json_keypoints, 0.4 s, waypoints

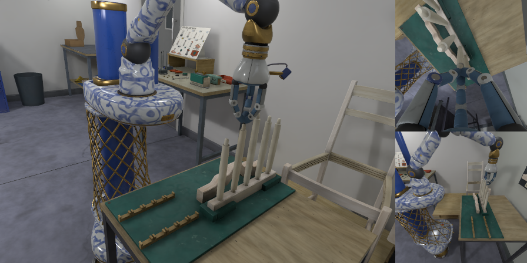R 613 4 278, 0 -1 -100, 49 -87 1, 0, tips 0 -8 147, 6 2 148, -6 3 147. Base. Camera 991 -510 493, -67 63 -39, 66 75 7
{"arm": {"points": [613.6, 5.1, 398.3, 608.3, 12.8, 278.3, 618.2, -4.6, 278.4], "thumb": [0.0, -7.6, 147.0], "index": [6.0, 2.4, 147.7], "middle": [-5.6, 2.8, 147.5]}, "base": [0.0, 0.0, 0.000]}

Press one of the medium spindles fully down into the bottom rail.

{"arm": {"points": [610.1, 7.7, 375.5, 604.8, 15.7, 255.5, 614.7, -1.7, 255.6], "thumb": [0.0, -2.6, 144.4], "index": [-2.4, -1.9, 143.1], "middle": [1.4, -1.0, 143.3]}, "base": [0.1, -0.2, 0.000]}
